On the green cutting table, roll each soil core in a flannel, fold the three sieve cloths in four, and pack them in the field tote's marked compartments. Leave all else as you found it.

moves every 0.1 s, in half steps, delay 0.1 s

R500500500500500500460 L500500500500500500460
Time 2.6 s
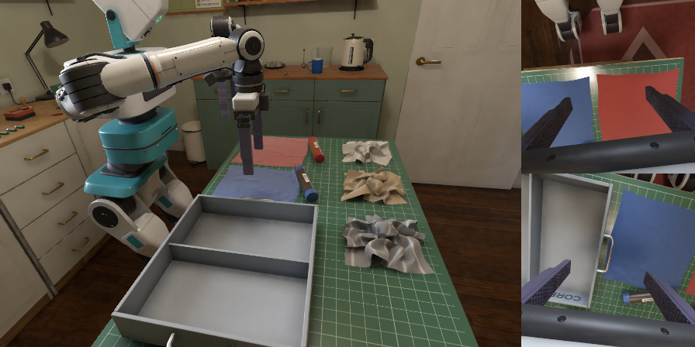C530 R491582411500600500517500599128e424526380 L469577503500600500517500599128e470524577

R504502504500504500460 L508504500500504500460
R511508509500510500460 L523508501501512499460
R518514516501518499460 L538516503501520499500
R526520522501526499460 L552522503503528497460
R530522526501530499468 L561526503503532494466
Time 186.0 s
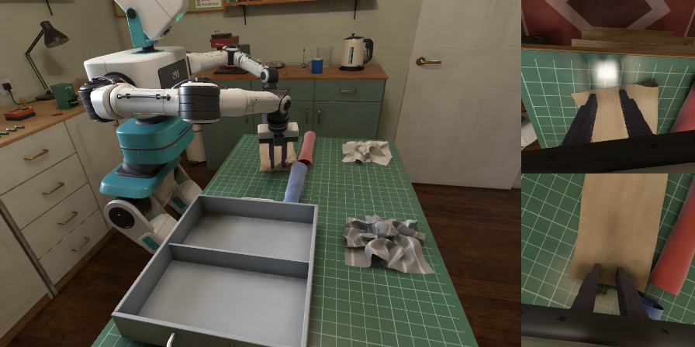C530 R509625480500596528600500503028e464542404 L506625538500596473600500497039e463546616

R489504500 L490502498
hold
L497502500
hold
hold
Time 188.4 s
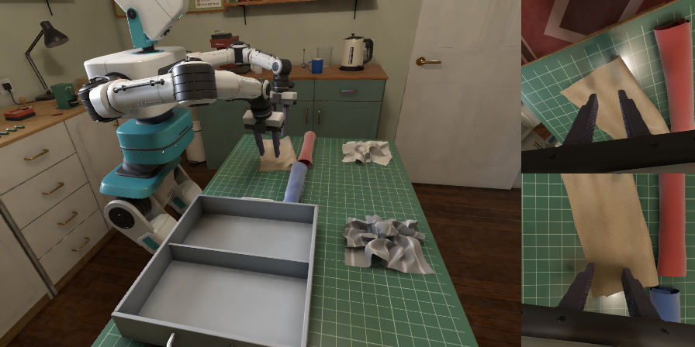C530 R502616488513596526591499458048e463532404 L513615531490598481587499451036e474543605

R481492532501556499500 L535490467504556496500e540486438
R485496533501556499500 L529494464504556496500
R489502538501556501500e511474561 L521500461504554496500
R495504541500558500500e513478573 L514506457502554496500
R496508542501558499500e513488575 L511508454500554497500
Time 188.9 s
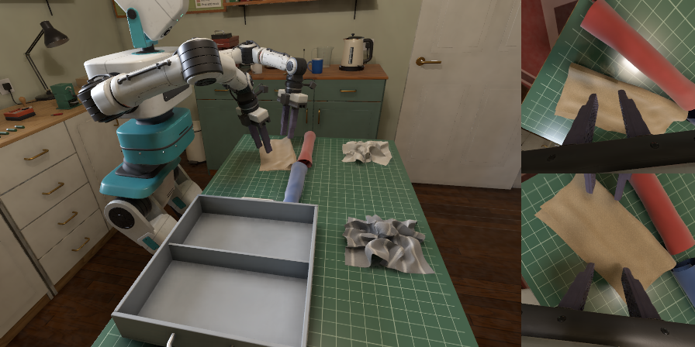C530 R497615497524596516556500417048e465523416 L521614520485599492549500413036e485541587

R497510544501558499500 L510508452500554497500
R497512541501558499500 L508510454502554496500
R495512538501554499500 L508512459500550494500
R495518524501536499500 L507518472500530497500
R497522511500514500500 L503524486499510499500
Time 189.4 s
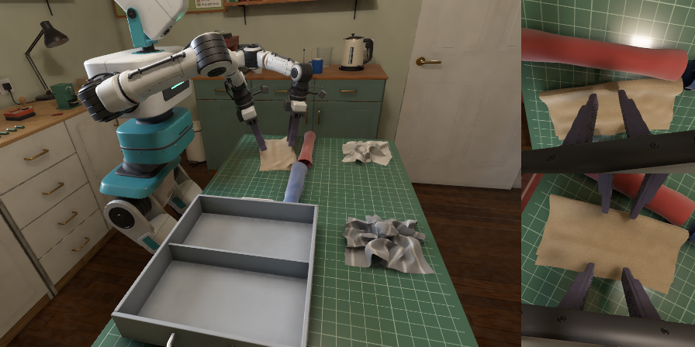C530 R496618508531595502507500400048e468522437 L524616508486599500502500400036e491543571

R501520504 L500522494
R500514503 L500516500500500500500
R500508500 L501508501
hold
hold
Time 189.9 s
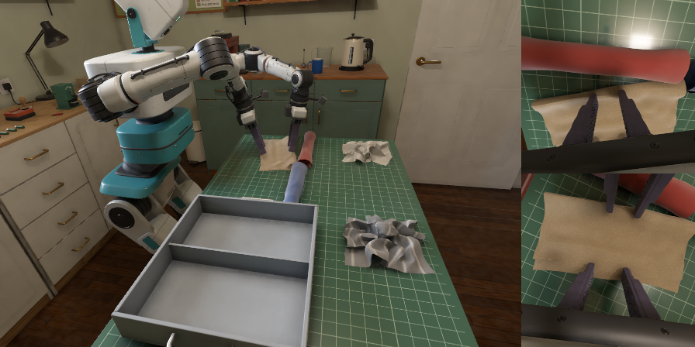C530 R496622509530595501504500400048e469525441 L524621507486599500500500400036e491545569

hold
R500502500 L497506500
R500506500 L497510500
R500510500 L497514500
R500510500 L499514501
R500508500 L500514500
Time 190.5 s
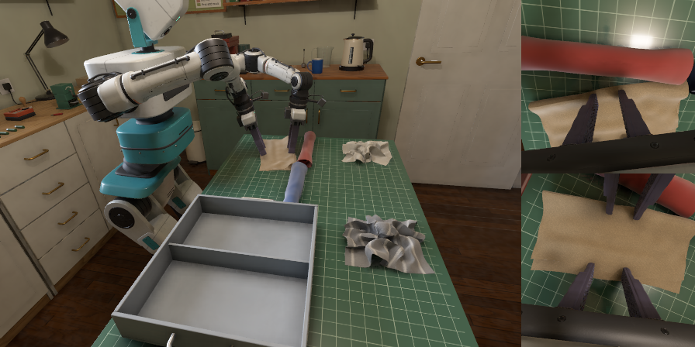C530 R496623509530595501504500400048e469525441 L523623507486599500500500400036e491546569

R500506500 L500510500
R500506500 L500508500
R500506500 L500506500e500494500
hold
hold
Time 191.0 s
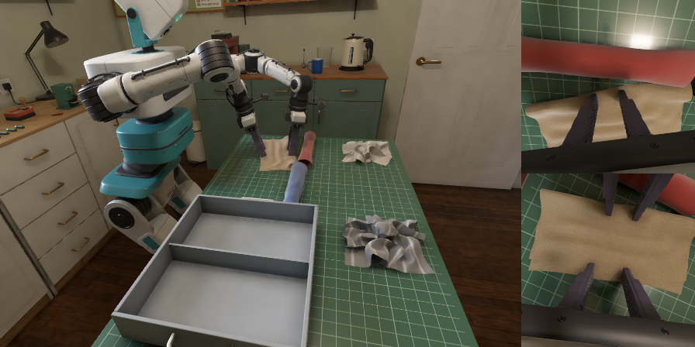C530 R496625509531595501504500400048e469526441 L523625507486599500500500400036e491547569

hold
R500504500500500500497 L500502500500500500497
R500504500500500500496
R500504500500500500508
R500504500500500500497 L500502500500500500508
L500502500500500500497
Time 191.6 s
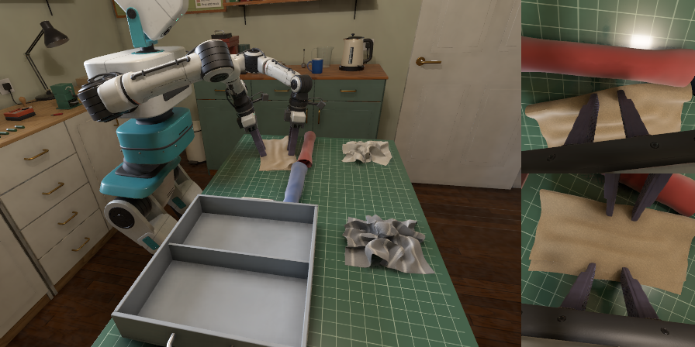C530 R496625509531595501504500400044e469526441 L523625507486599500500500400033e491546569

hold
hold
L500502500500500500508
R500504500500500500497 L500502500500500500497
hold
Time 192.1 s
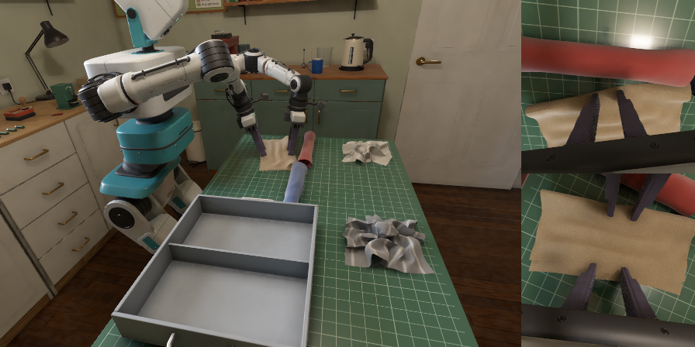C530 R496625509531595501504500400039e469526441 L523625507486599500500500400030e491546569

R499504501500500500497
L500502500500500500497
R500504500501500501497
L501502501501500501497
R500504500500500500497
